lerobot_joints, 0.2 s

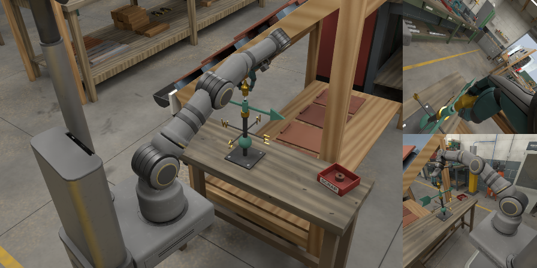R joints 2 52 14 38 26 98 -96, 548 128 1057, -3 1 -100, -28 96 1, 22, tips 11 21 105, 17 56 106, 3 55 105. Torso joints 550. Base. Camera -363 -721 1758, 51 63 -58, 74 -67 -6
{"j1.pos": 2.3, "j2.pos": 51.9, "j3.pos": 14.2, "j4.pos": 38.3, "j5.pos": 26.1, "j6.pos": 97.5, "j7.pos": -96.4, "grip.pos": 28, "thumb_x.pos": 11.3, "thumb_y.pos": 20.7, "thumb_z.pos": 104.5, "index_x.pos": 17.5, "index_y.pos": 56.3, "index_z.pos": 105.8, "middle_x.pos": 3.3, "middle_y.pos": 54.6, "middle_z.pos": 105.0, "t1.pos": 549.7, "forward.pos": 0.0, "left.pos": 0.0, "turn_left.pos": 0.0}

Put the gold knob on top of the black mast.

{"j1.pos": 2.6, "j2.pos": 51.6, "j3.pos": 14.3, "j4.pos": 40.4, "j5.pos": 26.1, "j6.pos": 96.3, "j7.pos": -97.3, "grip.pos": 9, "thumb_x.pos": 14.7, "thumb_y.pos": 44.7, "thumb_z.pos": 96.5, "index_x.pos": 16.7, "index_y.pos": 38.3, "index_z.pos": 99.8, "middle_x.pos": 3.3, "middle_y.pos": 47.5, "middle_z.pos": 101.9, "t1.pos": 549.7, "forward.pos": 0.0, "left.pos": 0.0, "turn_left.pos": 0.0}
